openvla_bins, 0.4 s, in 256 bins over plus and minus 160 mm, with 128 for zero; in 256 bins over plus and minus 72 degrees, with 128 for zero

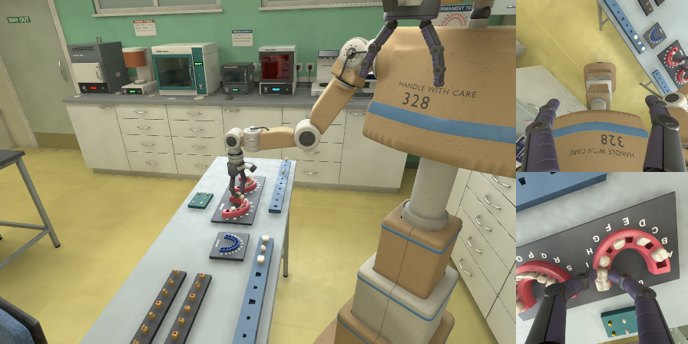R -79 84 1191, 4 89 45, -50 41 -77, 12, tips 0 -14 145, 0 14 145. L 276 -191 570, 3 89 46, -67 -33 67, 126, tips 0 75 146, 0 -74 147. Base. Camera 679, -3 -89 -46

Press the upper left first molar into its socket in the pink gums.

130 141 134 128 128 128 0 128 128 128 128 128 128 130 128 127 128 128 128 255 128 128 128 128 128 128 128 128 128
